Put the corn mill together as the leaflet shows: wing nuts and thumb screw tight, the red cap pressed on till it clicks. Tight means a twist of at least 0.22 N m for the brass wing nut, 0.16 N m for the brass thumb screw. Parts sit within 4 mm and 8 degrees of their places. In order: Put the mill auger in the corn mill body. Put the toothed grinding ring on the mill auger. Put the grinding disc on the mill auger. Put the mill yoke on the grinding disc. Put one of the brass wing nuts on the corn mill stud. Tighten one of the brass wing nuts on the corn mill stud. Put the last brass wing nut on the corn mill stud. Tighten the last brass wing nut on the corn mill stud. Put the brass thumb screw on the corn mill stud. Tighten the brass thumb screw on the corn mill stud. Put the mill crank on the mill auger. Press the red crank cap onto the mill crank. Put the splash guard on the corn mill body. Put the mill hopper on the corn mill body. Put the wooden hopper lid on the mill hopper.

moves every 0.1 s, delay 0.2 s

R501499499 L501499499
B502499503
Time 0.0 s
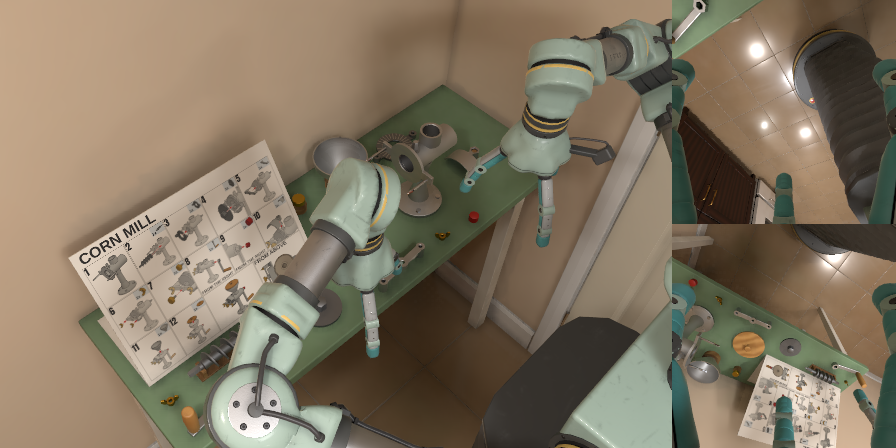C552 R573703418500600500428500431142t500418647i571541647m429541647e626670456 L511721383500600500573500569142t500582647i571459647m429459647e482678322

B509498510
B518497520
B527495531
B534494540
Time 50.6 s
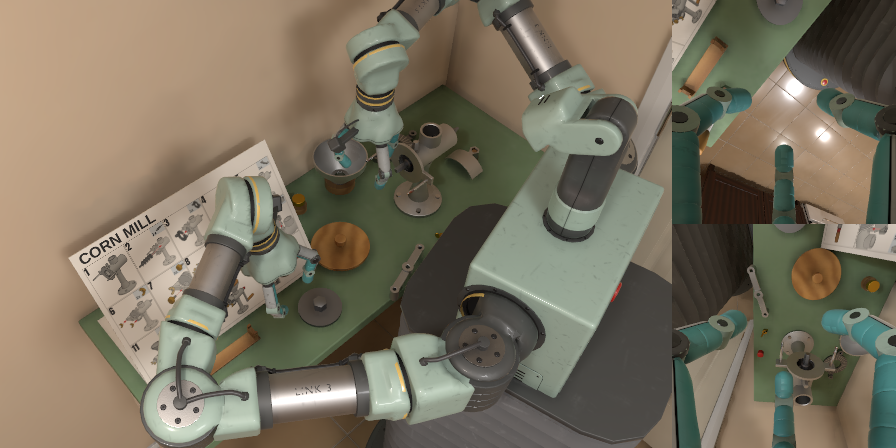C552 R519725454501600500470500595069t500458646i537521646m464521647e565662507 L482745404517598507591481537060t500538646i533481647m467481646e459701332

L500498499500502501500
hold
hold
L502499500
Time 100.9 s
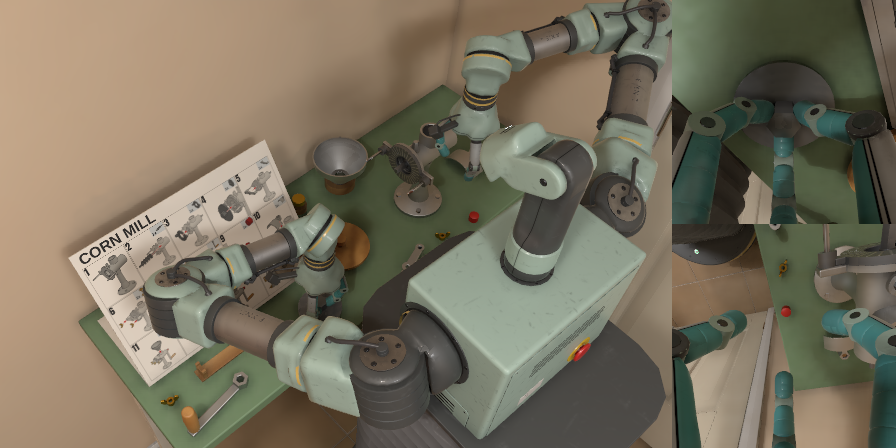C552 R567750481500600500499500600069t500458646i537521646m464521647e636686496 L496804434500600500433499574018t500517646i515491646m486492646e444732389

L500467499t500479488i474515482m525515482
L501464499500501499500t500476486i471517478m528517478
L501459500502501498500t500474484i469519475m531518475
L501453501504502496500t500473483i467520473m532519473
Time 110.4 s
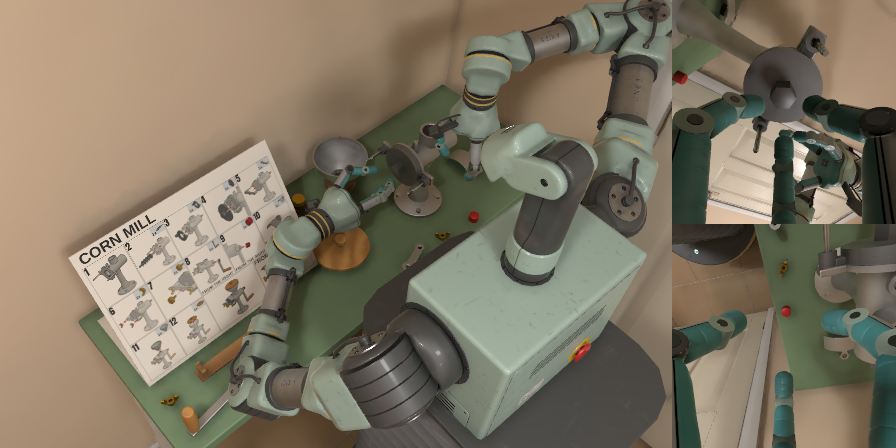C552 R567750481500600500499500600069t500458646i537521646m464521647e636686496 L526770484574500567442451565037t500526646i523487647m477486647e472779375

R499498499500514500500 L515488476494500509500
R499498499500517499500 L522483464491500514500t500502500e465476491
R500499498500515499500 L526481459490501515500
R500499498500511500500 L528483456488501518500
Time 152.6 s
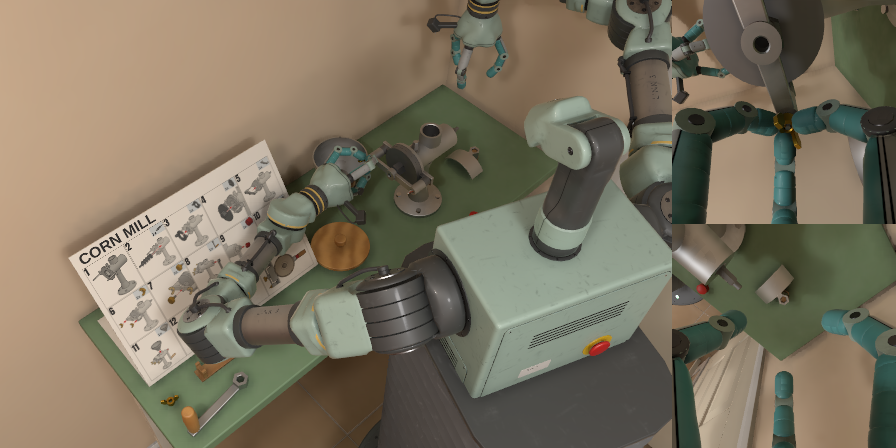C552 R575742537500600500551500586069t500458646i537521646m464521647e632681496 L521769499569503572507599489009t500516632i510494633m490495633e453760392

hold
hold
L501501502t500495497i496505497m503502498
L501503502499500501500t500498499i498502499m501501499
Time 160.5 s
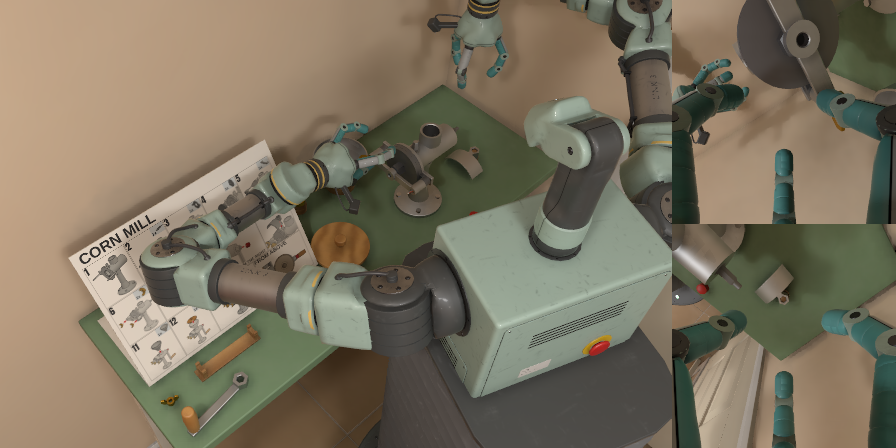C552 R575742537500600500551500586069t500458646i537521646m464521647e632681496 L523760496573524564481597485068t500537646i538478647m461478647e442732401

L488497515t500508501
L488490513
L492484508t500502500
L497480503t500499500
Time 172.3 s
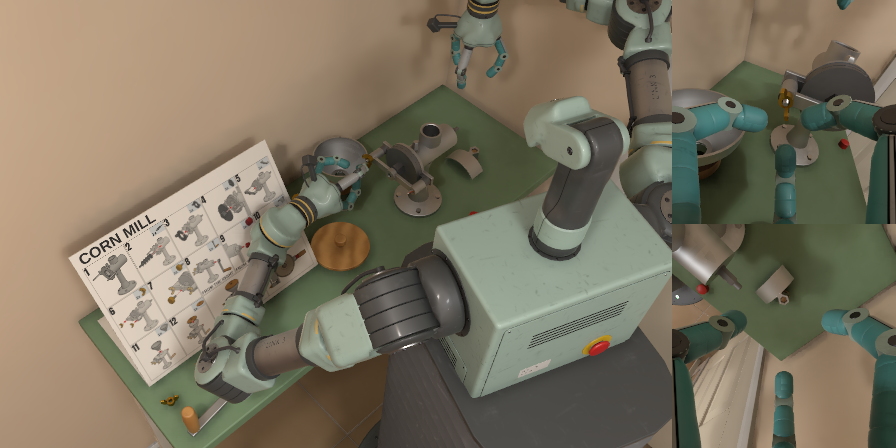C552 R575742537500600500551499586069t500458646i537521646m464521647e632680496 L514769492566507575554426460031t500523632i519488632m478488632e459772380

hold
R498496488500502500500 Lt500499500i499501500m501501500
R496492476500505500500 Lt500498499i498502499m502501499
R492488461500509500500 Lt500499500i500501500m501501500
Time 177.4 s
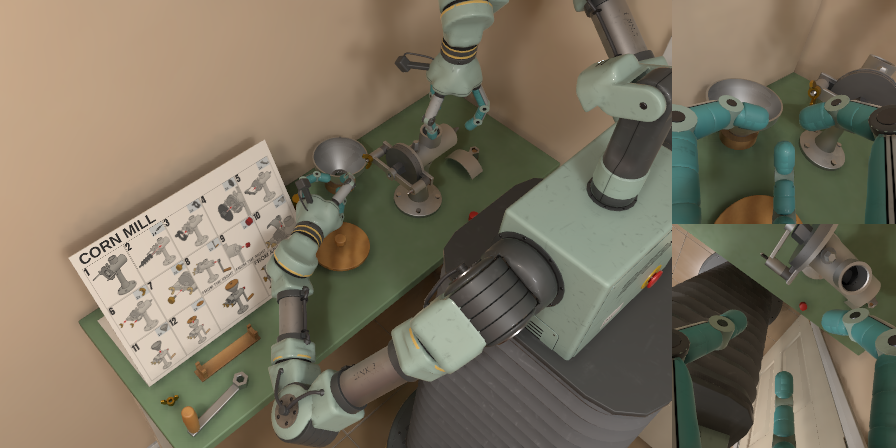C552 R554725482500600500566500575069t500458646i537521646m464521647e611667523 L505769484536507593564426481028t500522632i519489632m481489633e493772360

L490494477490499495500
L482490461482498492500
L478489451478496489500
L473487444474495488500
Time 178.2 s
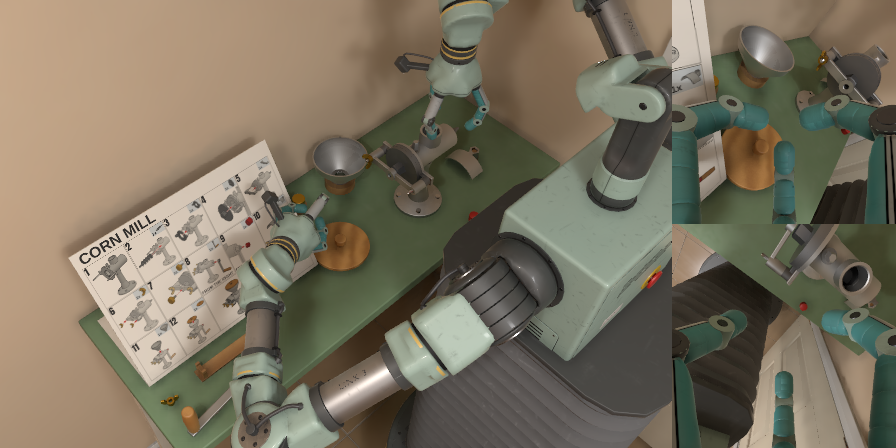C552 R554725482500600500566500575069t500458646i537521646m464521647e611667523 L491765457533539586548415521028t500522632i519489632m481489633e480741337

L471488442473488490500
L469493442473487490500
L467498444473485491500
L465505447473484491500
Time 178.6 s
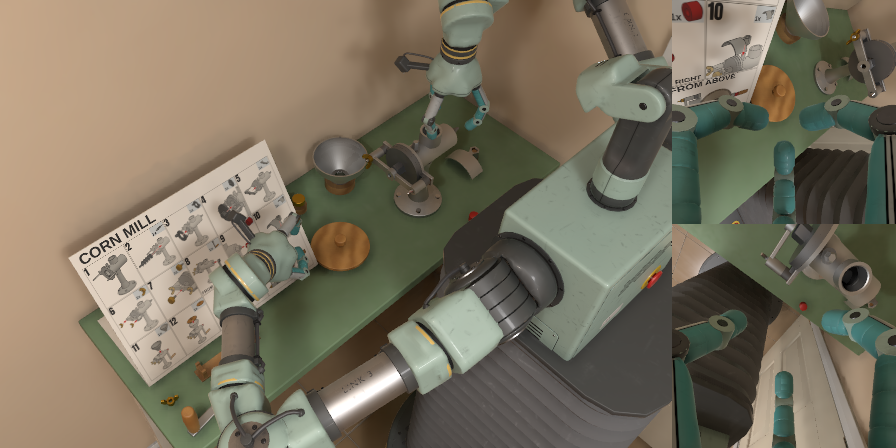C552 R554725482500600500566500575069t500458646i537521646m464521647e611667523 L480762436527562574531422554028t500522632i519489632m481489633e481720325

L463510450473483493500
L461517453474483494500
L460523456475482496500
L459527459476481497500
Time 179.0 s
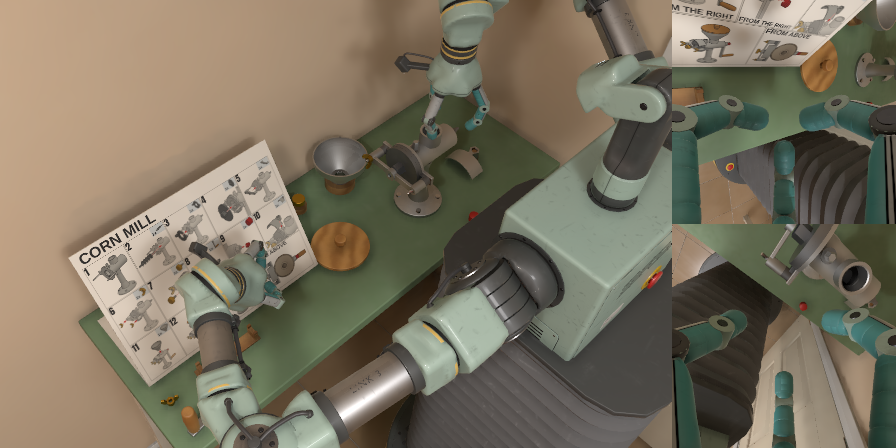C552 R554725482500600500566500575069t500458646i537521646m464521647e611667523 L466766418521581555510442581028t500522632i519489632m481489633e482712321

L459530461477481498500
L458531463477480499500
L458532463477480501500
L458532464478479502500
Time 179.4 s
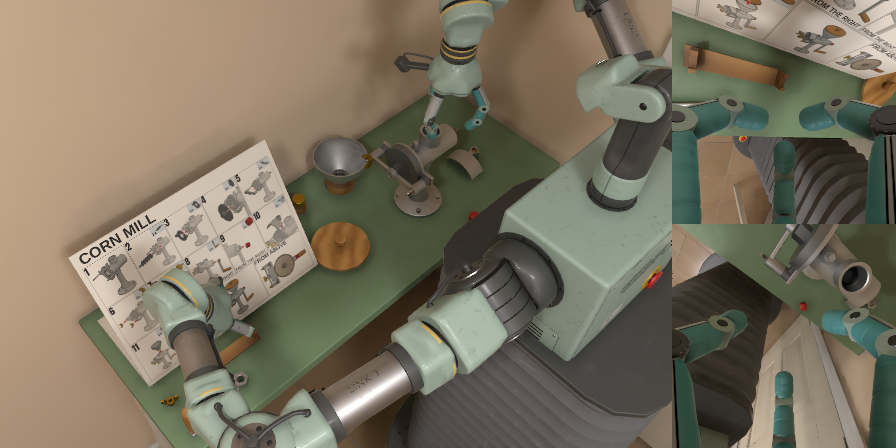C552 R554725482500600500566500575069t500458646i537521646m464521647e611667523 L450777403513593534487467594028t500522632i519489632m481489633e481716323

L459532464479479504500
L460534465479479505500
L464535468481481506500
L475534478487487504500
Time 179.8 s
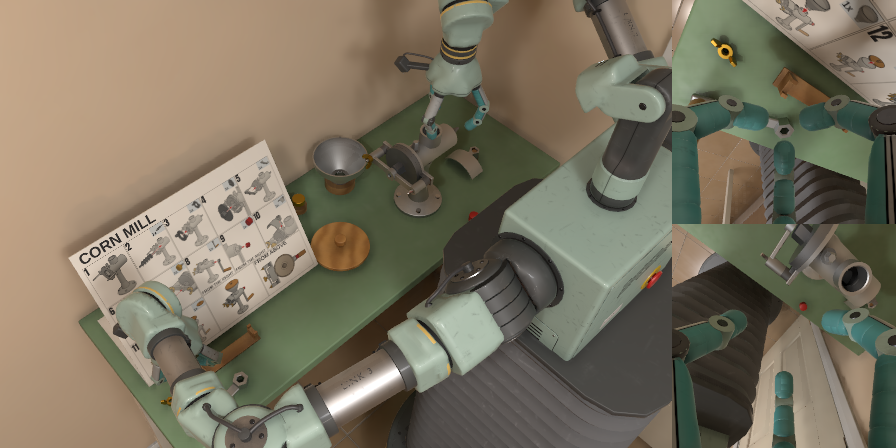C552 R554725482500600500566500575069t500458646i537521646m464521647e612667523 L435789389505599512463491592028t500522632i519489632m481489633e478722329

L487530488493494503500
L496520496
hold
hold
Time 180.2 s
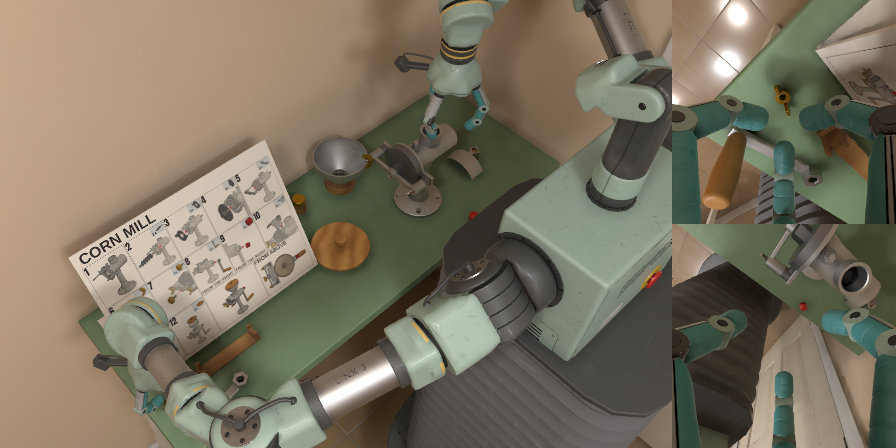C552 R554725482500600500566500575069t500458646i537521646m464521647e612667523 L427800382501600500452500588028t500522632i519489632m481489633e477728334

hold
hold
hold
hold
L502498501
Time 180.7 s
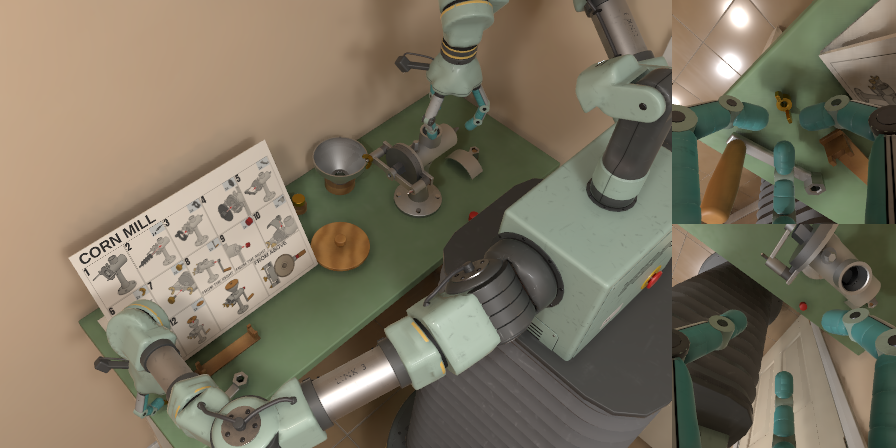C552 R554725482500600500566500575069t500458646i537521646m464521647e612667523 L427800383500600500453500588028t500522632i519489632m481489633e477728334

hold
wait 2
L501503499500505500500
L501508499500509500500
L501514498500510500500
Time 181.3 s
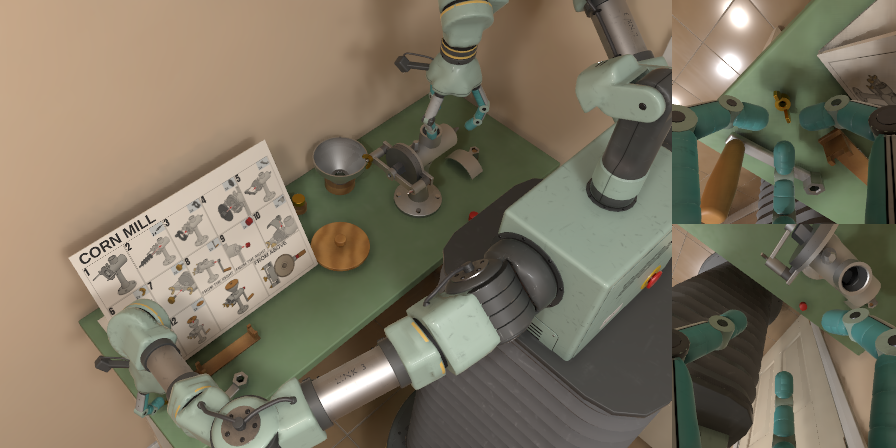C552 R554725482500600500566500575069t500458646i537521646m464521647e612667523 L427800383500600500453500588028t500522632i519489632m481489633e477728334

L501515498500507500500
L501515498
L501514499
L502509500
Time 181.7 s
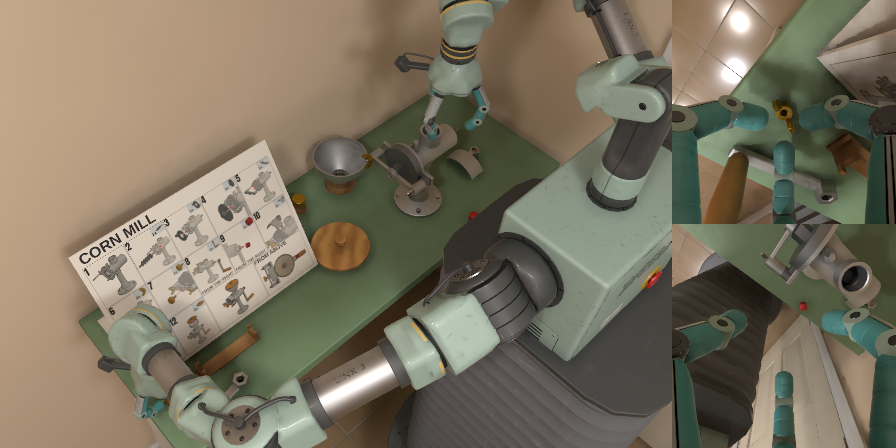C552 R554725482500600500566500575069t500458646i537521646m464521647e612667523 L427805382500600500462500593028t500522632i519489632m481489633e477730335

L502504500
hold
hold
hold
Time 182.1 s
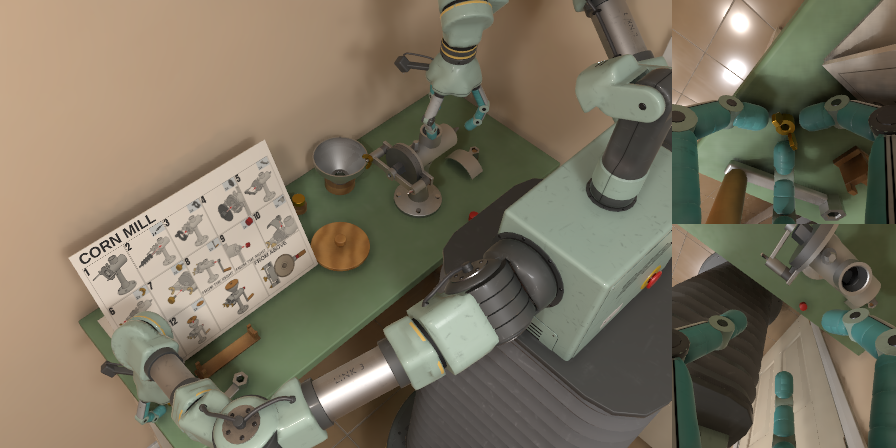C552 R554725482500600500566500575069t500458646i537521646m464521647e612667523 L427809382500600500463500593028t500522632i519489632m481489633e477732336

L501498500t500495500i496502500m505502500
hold
Lt500496500i496502500m505503500
Lt500496500i496502500m504503500
Li496502500m504503500
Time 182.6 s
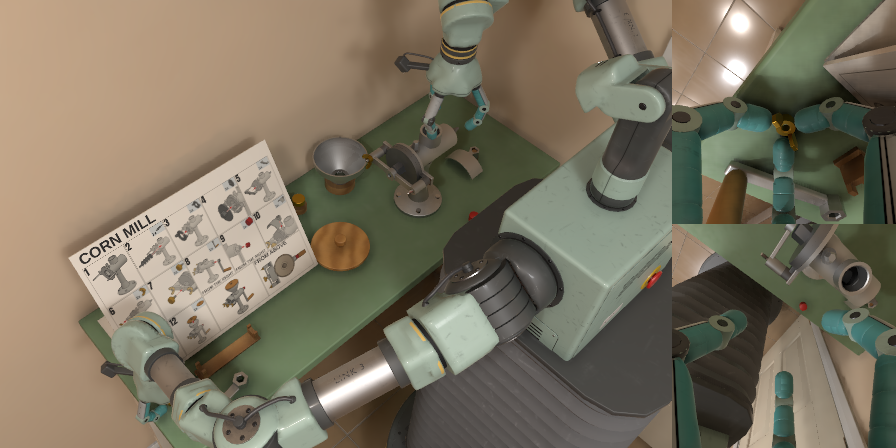C552 R554725482500600500566500575069t500458646i537521646m464521647e612667523 L427809382500600500463500593019t500517632i516491632m485491633e477732336

Lt500496500i496502500m505503500
Lt500501500i496503500m500500499
Li495503500
L502500500m499500499
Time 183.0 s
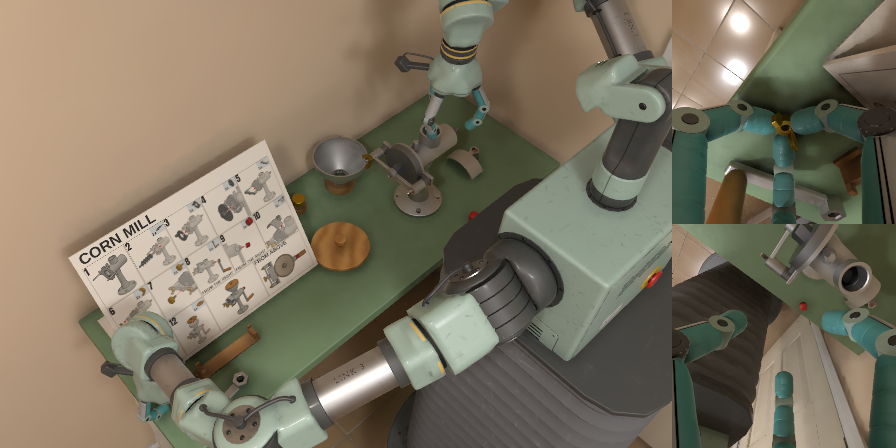C552 R554725482500600500566500575069t500458646i537521646m464521647e612667523 L427809382500600500463500593012t500515633i512493633m489493633e477732336

hold
L502500500t500497499i498502498m503502499
L501500500t500495497i496503496m506503497
Lt500495497
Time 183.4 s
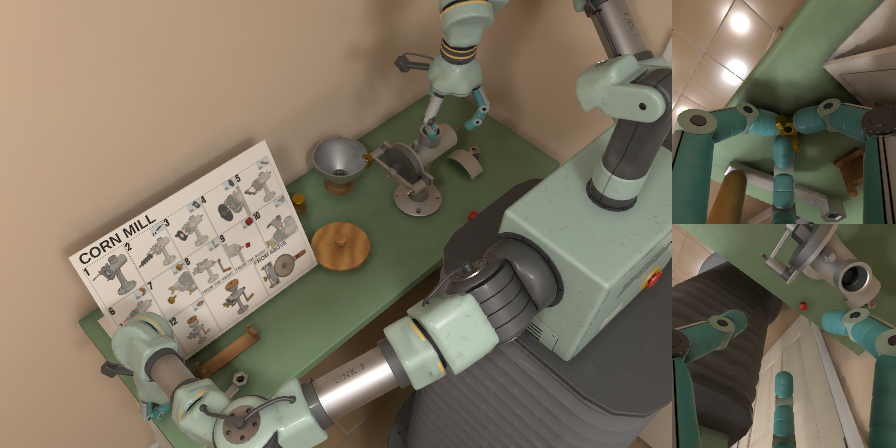C552 R554725482500600500566500575069t500458646i537521646m464521647e612667523 L427809382500600500463500593011t500516633i509494633m488493632e477732336

Lt500496498i497503497m503502498
Lm504503497
hold
hold
hold
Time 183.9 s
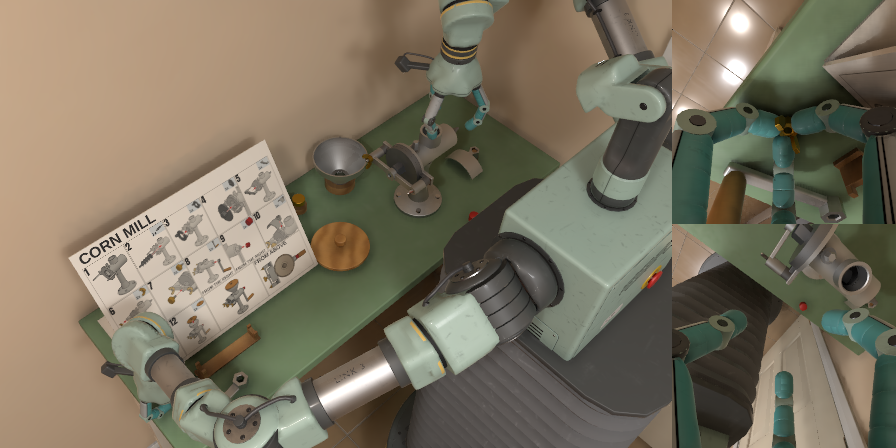C552 R554725482500600500566500575069t500458646i537521646m464521647e611667523 L427809382500600500463500593010t500515632i509494632m489493632e477732336

R501499498 L502488499
R500499496 L502477500
L504468502m503503498
R501499498 L508468506501499499500t500497499i498503499m502502499
L516472512504491496500
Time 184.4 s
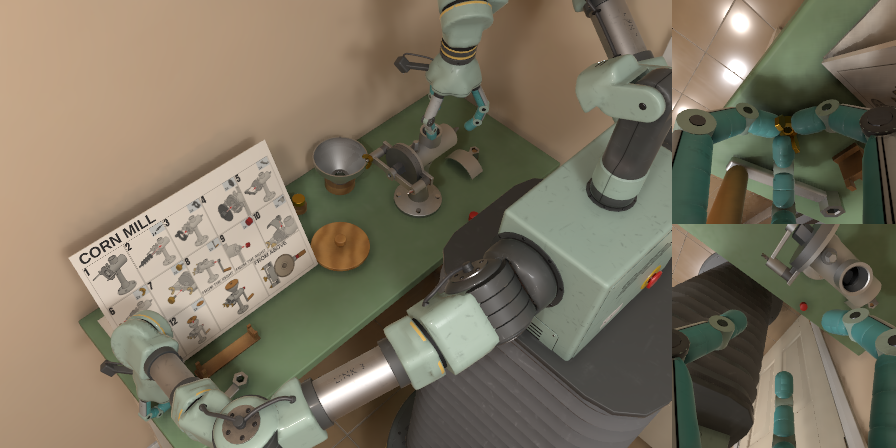C552 R554725481500600500566500575069t500458646i537521646m464521647e611667523 L427805382500600500463500593010t500515632i509494632m489493632e477729334

L524477519506482492500
L531483524508476488500i498503498m502503498
L535486527508474486500
L536489529507474485500
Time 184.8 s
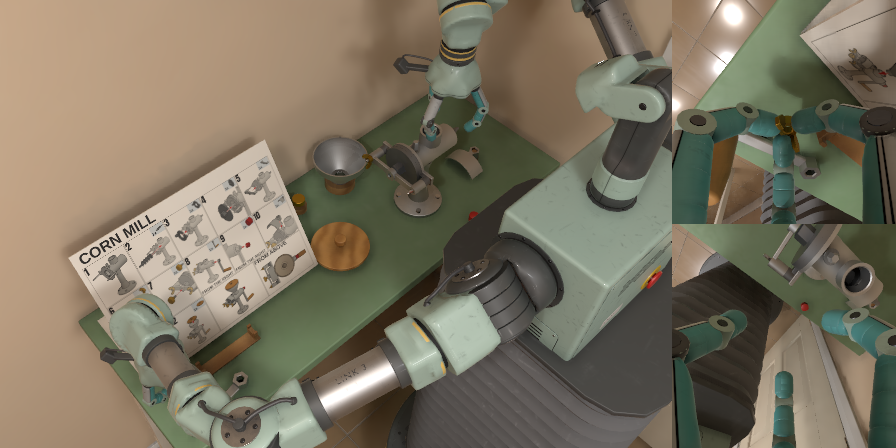C552 R554725481500600500566500575069t500458646i537521646m464521647e611667523 L433796387506600505451498587010t500515633i509494633m489493632e477726333

L537489530506475485500
L537490530505475484500
L537489529504475483500
L537490529503476482500
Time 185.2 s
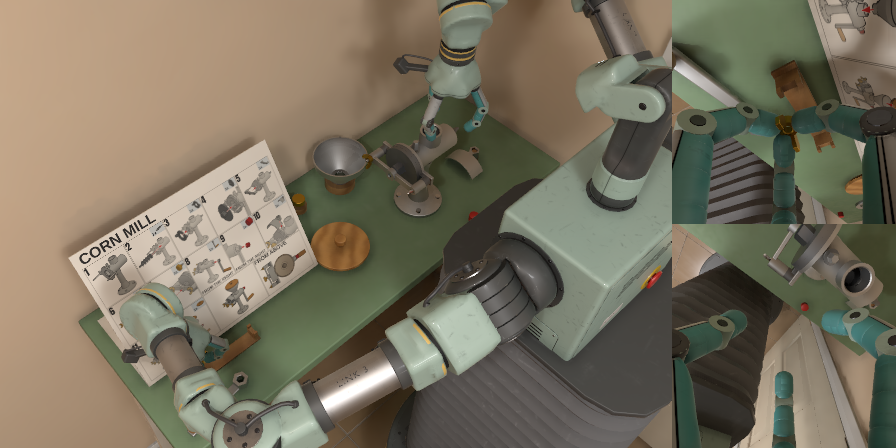C552 R554725481500600500566500575069t500458646i537521646m464521647e611667523 L446792398520596517426503567010t500516633i509494633m489494632e478728332

L537490530502476482500
L537490530502477481500
L537490529501477480500
L536490529500478479500
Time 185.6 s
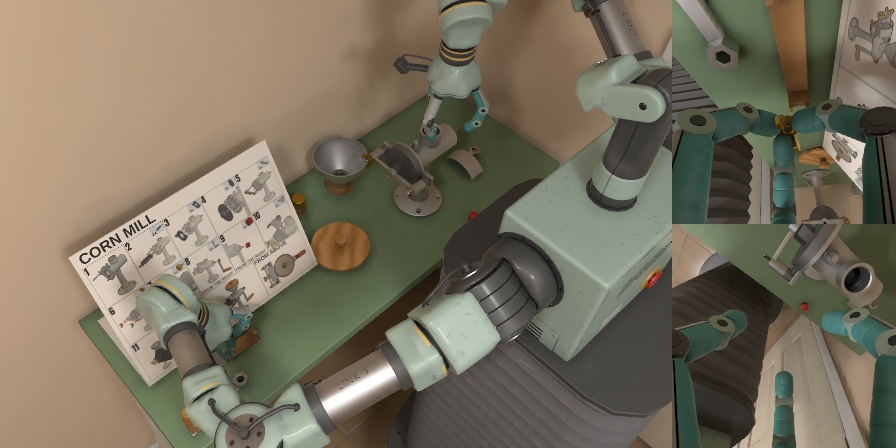C552 R554725481500600500566500575069t500458646i537521646m464521647e611667523 L459789409533590529411519543010t500516633i509494633m489494632e478731333

L537490530499478479500
L537490530498479478500e504523509
L537490530498480478500e506526509
L537490529497481477500
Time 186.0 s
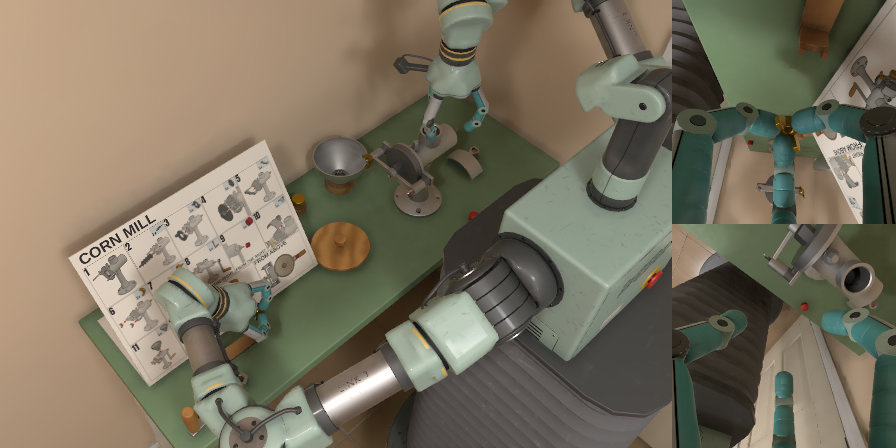C552 R554725481500600500566500575069t500458646i537521646m464521647e611667523 L472786420545580539411542517010t500516633i509494633m489494632e479737335

L537491529497481477500
L537490529496482476500
L537491530495483475500
L537490530495485474500
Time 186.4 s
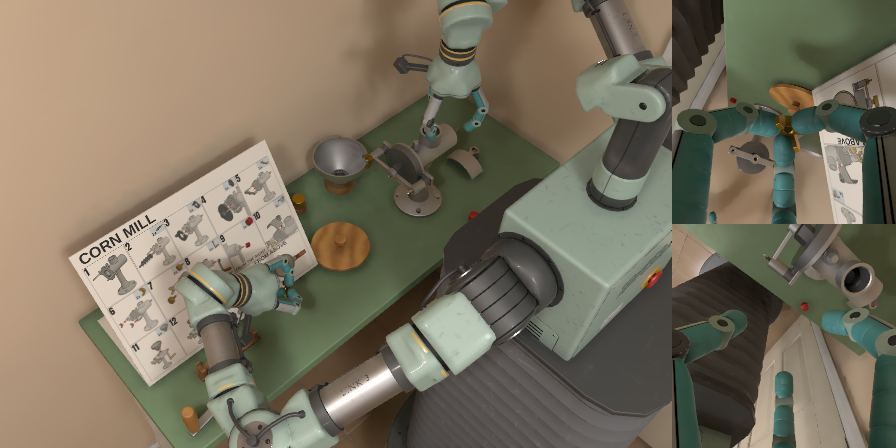C552 R554725481500600500566500575069t500458646i537521646m464521647e610667523 L485783430555568549424565495010t500516633i509494633m489494632e482746338

L538491530494486474500
L537491530494486474500t500496497i498504497
L537491530493487474500i499504498
L537490530493488473500i498504498e518535522
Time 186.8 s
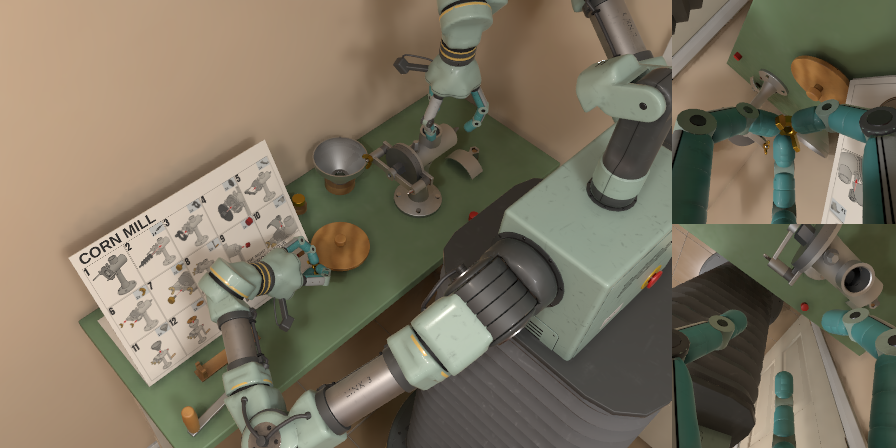C552 R554725481500600500566500575069t500458646i537521646m464521647e610667523 L499779441564552556451584478010t500516633i509494633m489494632e486757344

L538491530492490473500t500497498i499503498
L538491530492491472500t500496498i498504498
L537491530492492472500m503503497
L537491530492493472500
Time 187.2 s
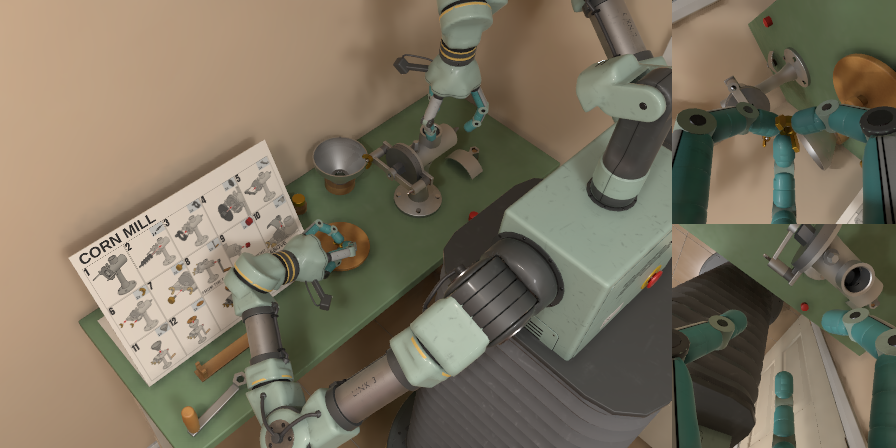C552 R554725481500600500566500575069t500458646i537521646m464521647e610667523 L512776452571535561485592464010t500516632i509495632m489494632e492769351

L537491530491494472500i497504497
L537491529491495473500i498503498m502503498
L535492527492497474500i498504498m503503498
L527493521494498481500m502503498e523520522
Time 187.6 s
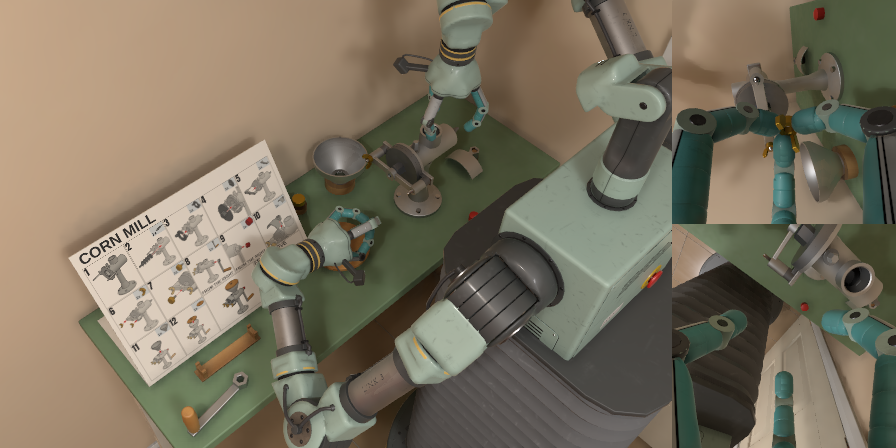C552 R554725481500600500566500575069t500458646i537521646m464521647e610667523 L525773463574517565520587455010t500516632i509495632m489494632e501779360

L518495514496499487500t500497499i499503499
L511497508497499492500
L509498506498499493500t500496498
L509497506498500494500
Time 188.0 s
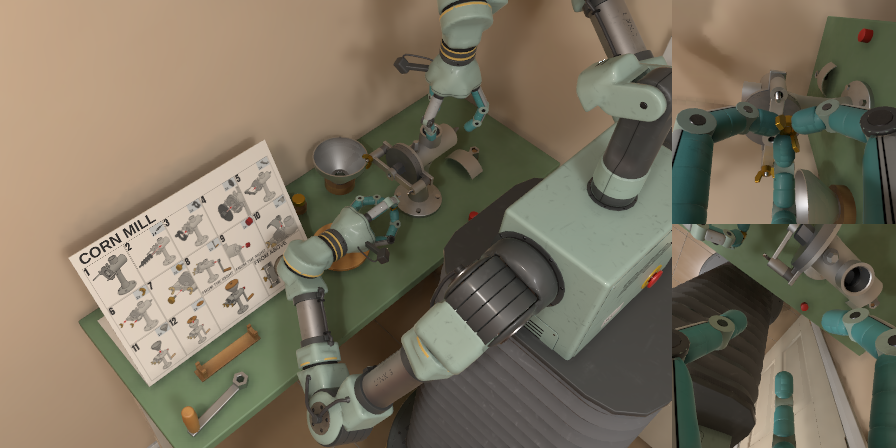C552 R554725481500600500566500575069t500458646i537521646m464521647e610667523 L534770471575505566540576449010t500516633i509495633m489494632e508785366

L508497506498500494500
L506497504
hold
hold
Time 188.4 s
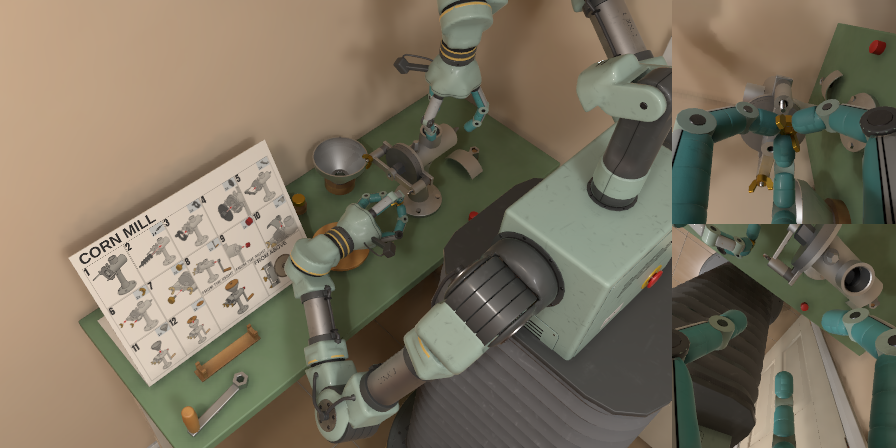C552 R554725481500600500566500575069t500458646i537521646m464521647e610667523 L536770473575501566546572447010t500516633i509495633m489494632e510786368

L501499500
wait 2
L503498501500499500500
L504498503499499499500
L506498504498498499500
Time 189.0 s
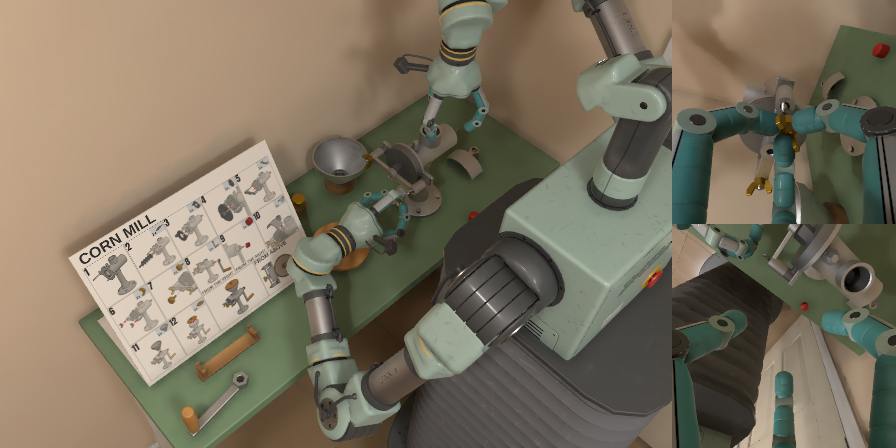C552 R554725481500600500566500575069t500458646i537521646m464521647e610667523 L537770473575500566546571447010t500516633i509495633m489494632e510786368

L506498505m501502499
L506498504
L506498504499499500500
L506498504
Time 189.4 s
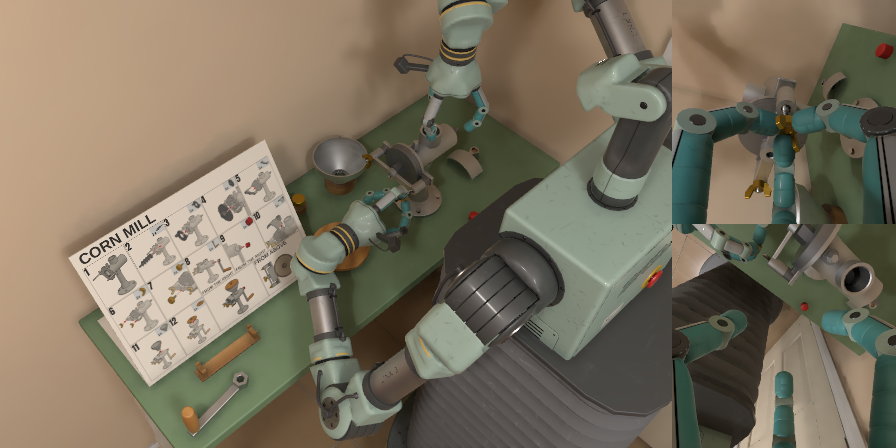C552 R554725481500600500566500575069t500458646i537521646m464521647e610667523 L538770475574501567548570447010t500516633i509495633m489494632e511787369

L506498504
L506498504
L507499505i498503498m502503498
L507499505m501503499
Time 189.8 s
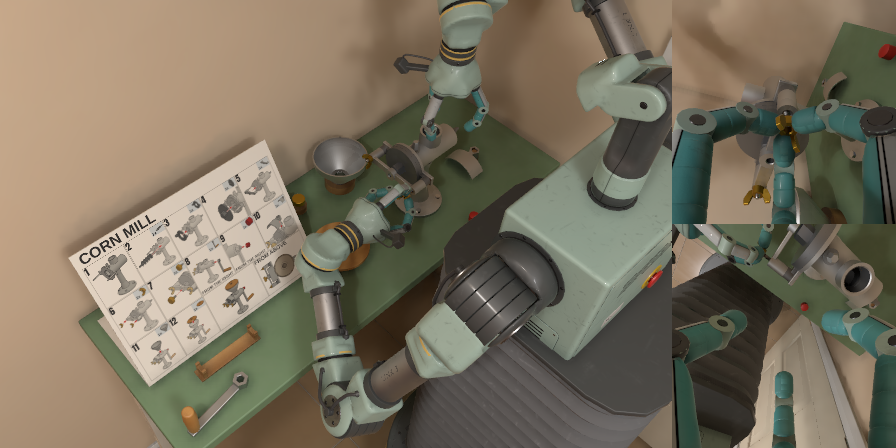C552 R554725481500600500566500575069t500458646i537521646m464521647e610667523 L540769476573501568549569447010t500516633i510495633m489494632e512787370

L506499504
L501499499m501503499
L500499499
hold
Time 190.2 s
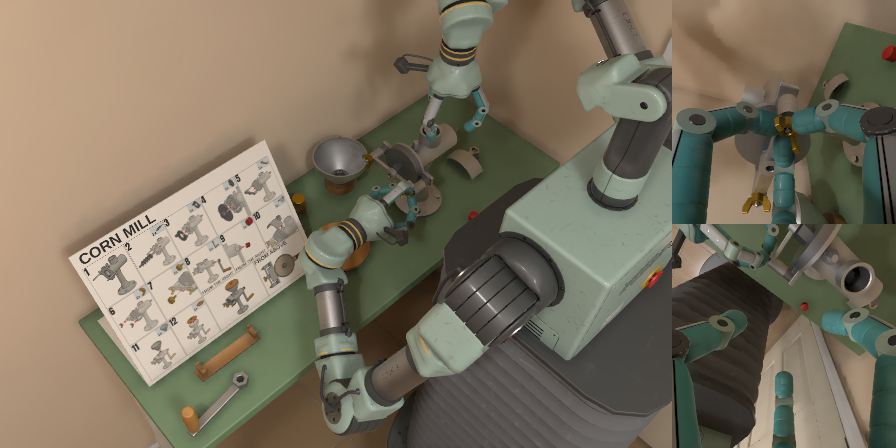C552 R554725481500600500566500575069t500458646i537521646m464521647e610667523 L541769477573501568549569447010t500515632i509495632m489494631e512788371

Lm502503498
hold
hold
L501499500501500500500t500497498m501503499
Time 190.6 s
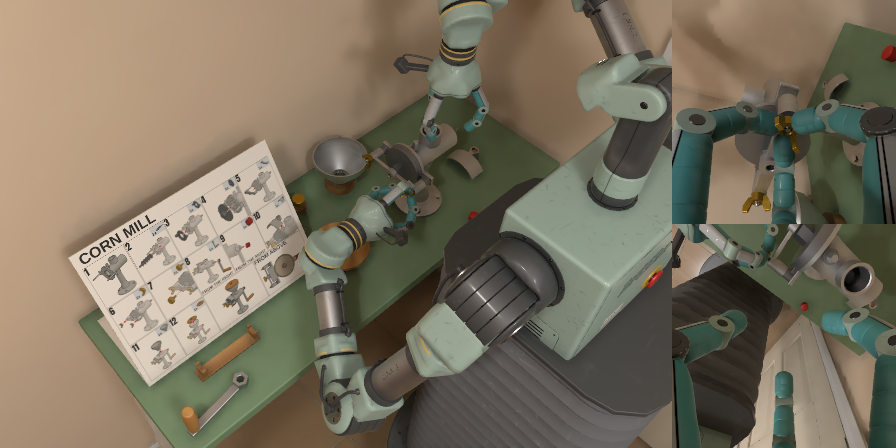C552 R554725481500600500566500575069t500458646i537521646m464521647e610667523 L541769477573501568549569447010t500515632i510495633m489494631e512788371

L501499500507500506500
L501499500515500514500
L502499500521500520500t500496498m501502499
L502499500524500523500
L502499499524500523500i497504497m502502498
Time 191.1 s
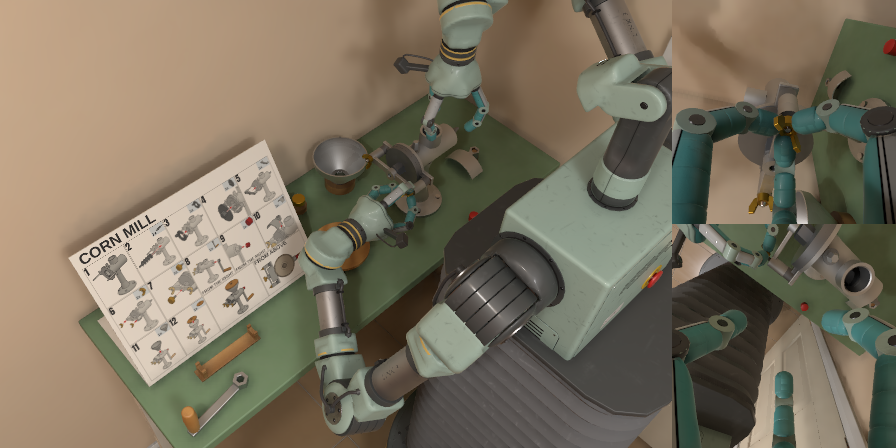C552 R554725481500600500566500575069t500458646i537521646m464521647e610667523 L541769477573501568541579455010t500516632i510494633m489495631e512787371

L502499499524501523500t500495497m503503498
L502499500524501522500i497505497
L502499500523501522500t500497498i498504498m501502499
L501499500516500515500
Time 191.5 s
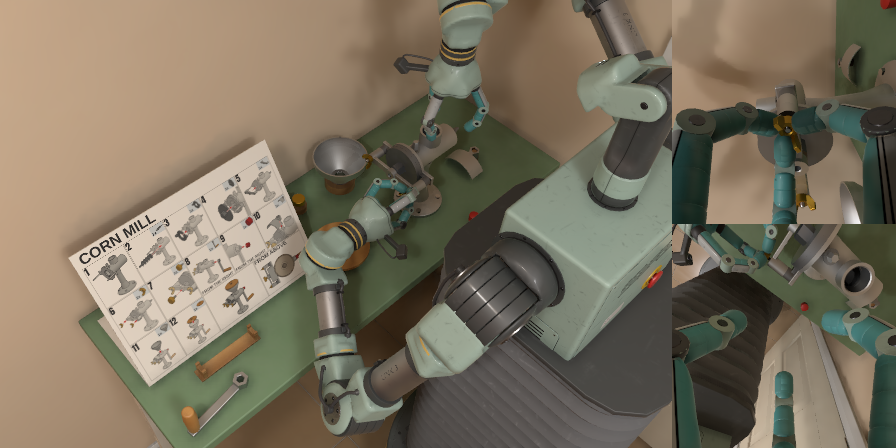C552 R554725481500600500566500575069t500458646i537521646m464521647e610667523 L541769477574501568516597481010t500515632i509494632m489495631e511787371

L501499500508500508500t500496498i497504497m502502498
L501499500t500495497i497505497m503503498
Lt500495498
Lt500496498
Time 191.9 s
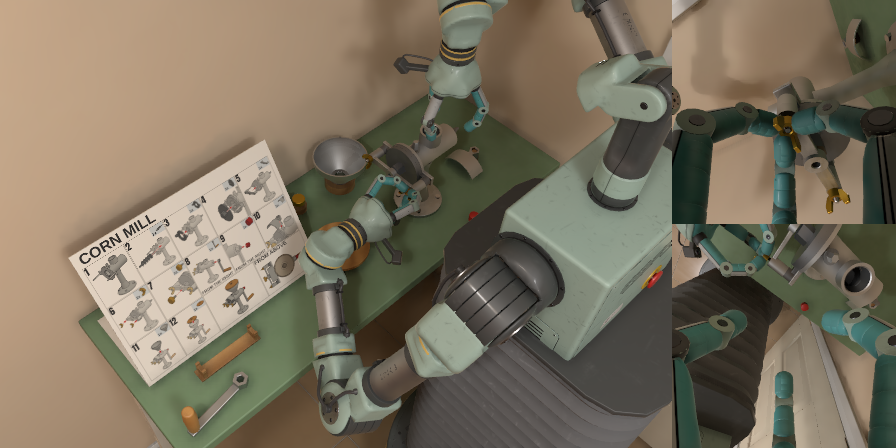C552 R554725481500600500566500575069t500458646i537521646m464521647e610667523 L541769477574501568500600499010t500515632i509494632m489494631e511787371

Li497504498m502502499
L500500500t500499499i499502499m501501499
L500501499500500501500t500501500i501500500m499500500
Lt500502500i502499500m498499500
L500500500499500502500t500503500i503499500m497499500
L501498500498500502500t500504500i504499500m496498500
L501496500498500503500t500511501i514494499m489494500
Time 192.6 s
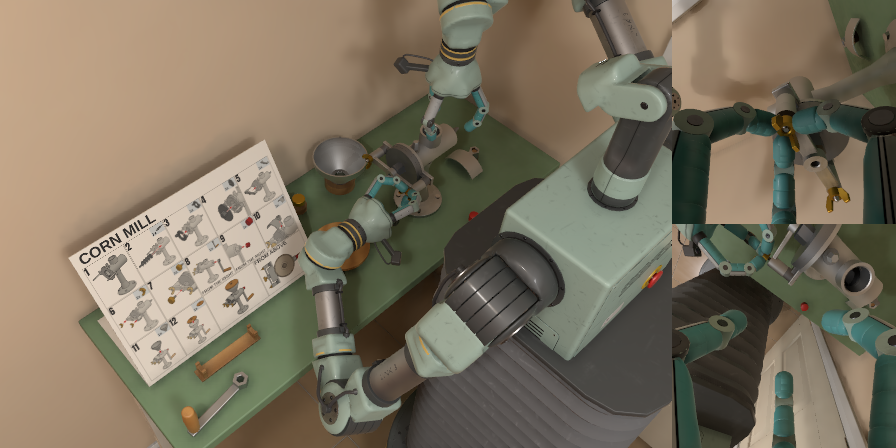C552 R554725481500600500566500575069t500458646i537521646m464521647e610667523 L541770477574502568499600499013t500517632i511492633m488493631e510787370

L502495500498500503500t500515504i523489503m482490505
L502494500498500503500t500517510i525486513m478487515
L502494500497501503500t500515512i516491513
L502495500497501504500
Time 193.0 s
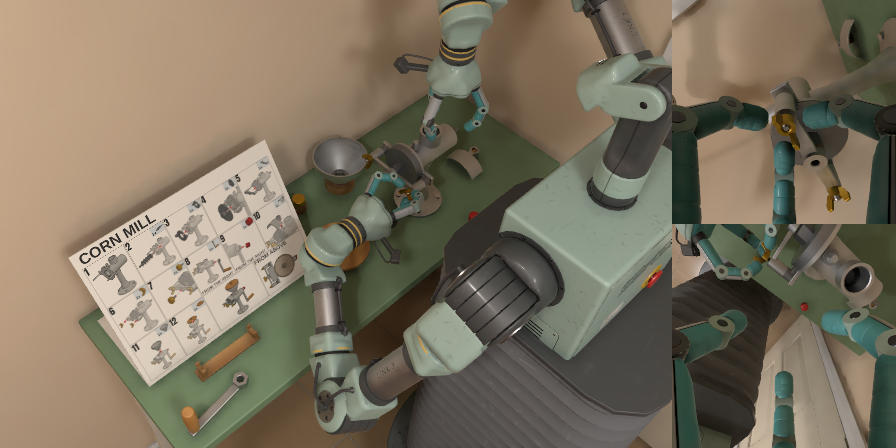C552 R554725481500600500566500575069t500458646i537521646m464521647e610667523 L541769477573506568496600496045t500531635i528484635m474485635e508785371

L502495500496501504500
L502495500497500504500i499500501
L501494499497500504500
L500493498497500504500t500502500
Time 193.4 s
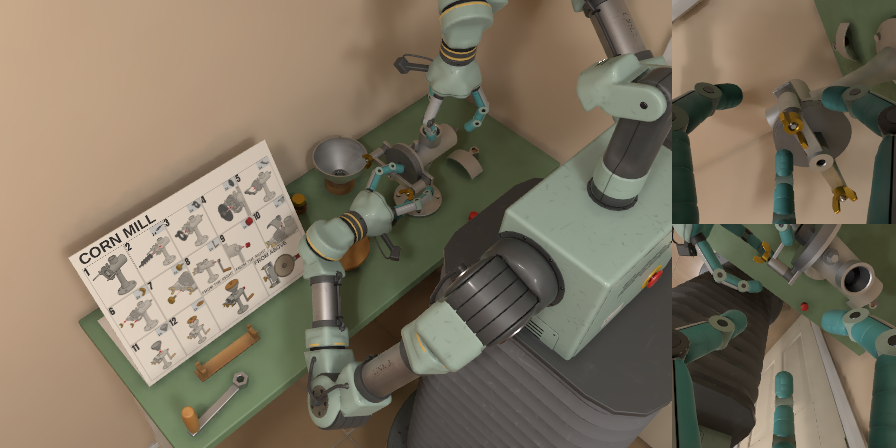C552 R554725481500600500566500575069t500458646i537521646m464521647e610667523 L541768477574512567491599492072t500542646i539478646m461478646e505783372

L500492498497500504500
L500493498497500504500
L499494498497501503500
L499494498497501503500
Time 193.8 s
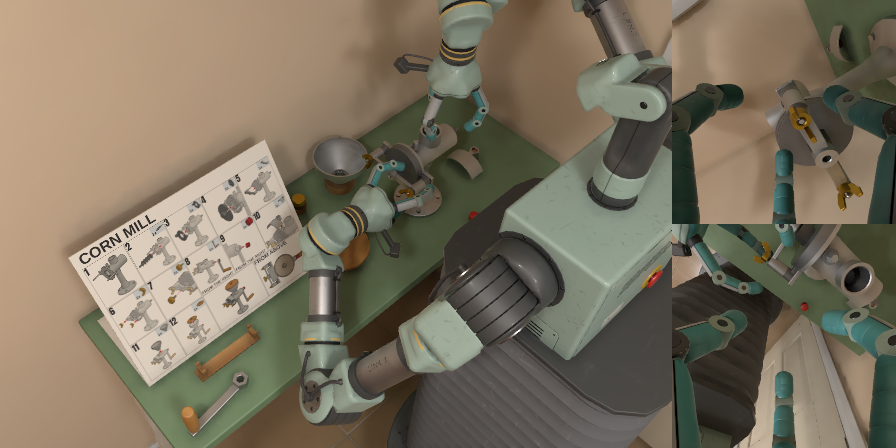C552 R554725481500600500566500575069t500458646i537521646m464521647e610667523 L541766477573518566486598489073t500544646i539478647m461478646e502781373

L499494497
L499493498498500502500
L500494498499500502500
L500495499
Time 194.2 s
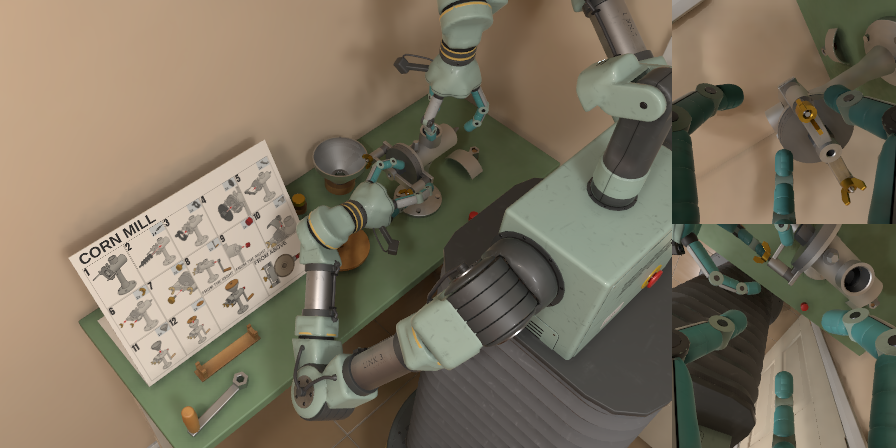C552 R554725481500600500566500575069t500458646i537521646m464521647e610667523 L540764476573522565483598486073t500544646i539478647m461478646e499779373

L501497499
hold
L501498499
hold
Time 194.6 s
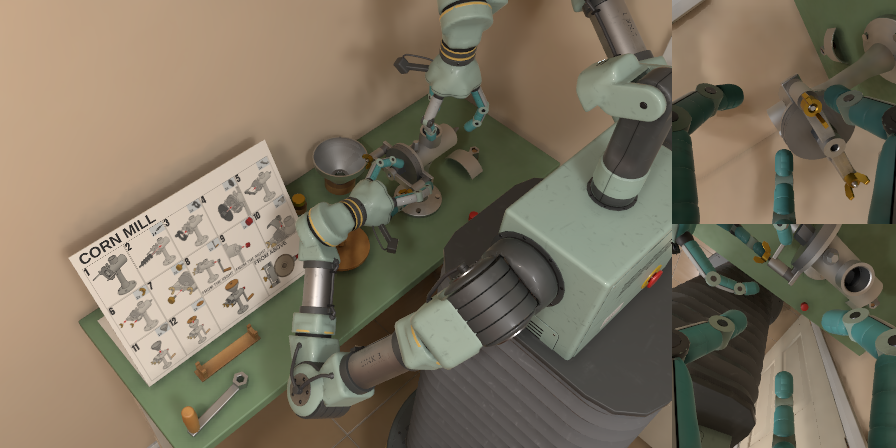C552 R554725481500600500566500575069t500458646i537521646m464521647e610667523 L540763476572524565482597485073t500544646i539478647m461478646e498778374

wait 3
L501499499
hold
hold
L499499501499500500500
L496498504
L493494507
L493488508
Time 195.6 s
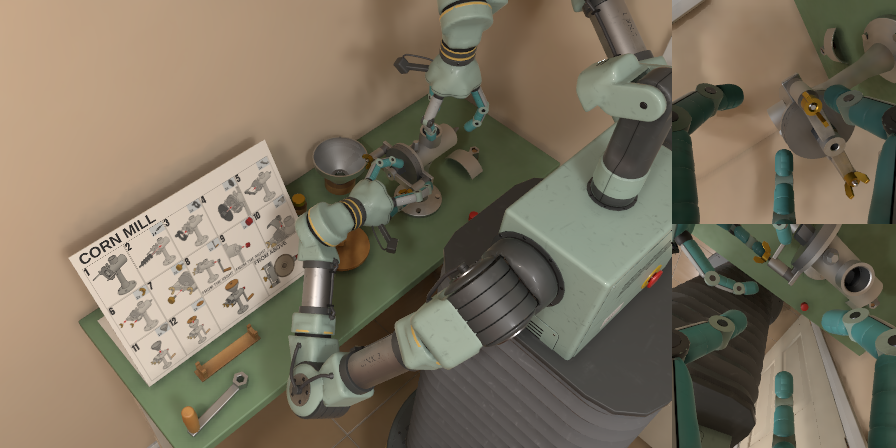C552 R554725481500600500566500575069t500458646i537521646m464521647e610667523 L539763476572524565482597484073t500544646i539478647m461478646e497777374

L496484505
L500481502
L504481496t500498500
L507483492
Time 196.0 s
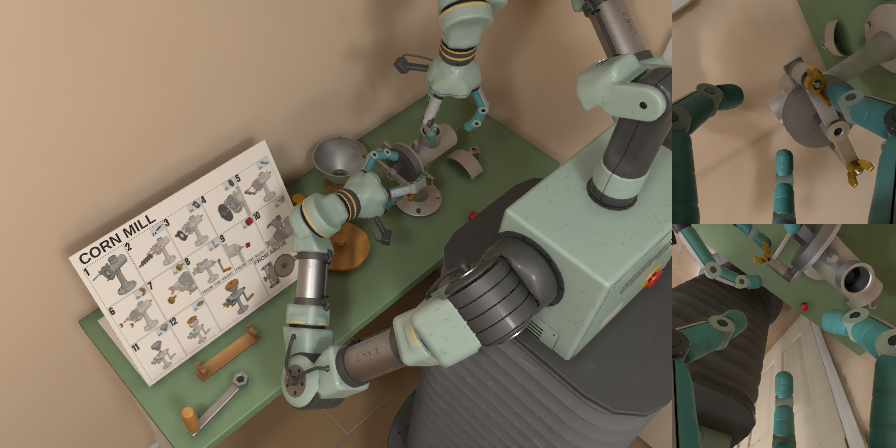C552 R554725481500600500566500575069t500458646i537521646m464521647e610667523 L537759479572524565482597484075t500548646i539478647m461478646e495775377

L511489488t500494500
L515494485
L517502482t500492500
L514508486t500497500
